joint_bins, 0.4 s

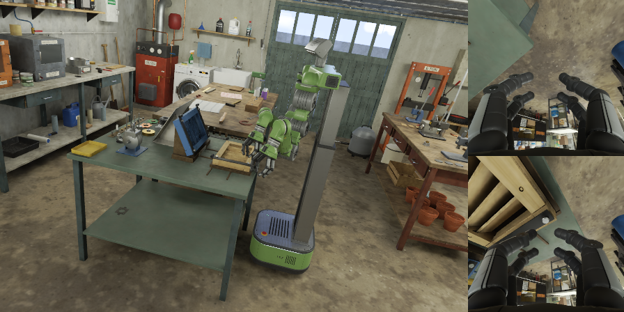R joints -66 14 44 59 140 114 62, 332 338 122, 20 34 -92, -83 56 3, 27, tips 18 -22 146, 18 21 147, -18 21 146, -18 -21 147. L joints 75 -2 35 104 128 151 9, 241 620 158, 27 33 -90, -76 65 1, 40, tips 19 28 146, 18 -28 146, -18 -28 146, -18 28 146. Torso joints 688. Base. Camera 160 2053 833, 14 -91 -39, -97 -21 14

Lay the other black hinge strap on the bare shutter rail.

163 98 147 146 117 159 113 55 128 128 128 128 128 128 128 128 128 128 128 128 128 129 127 128 129 127 128 80 128 128 128 128 128 128 128 128 128 128 128 128 128 128 128 128
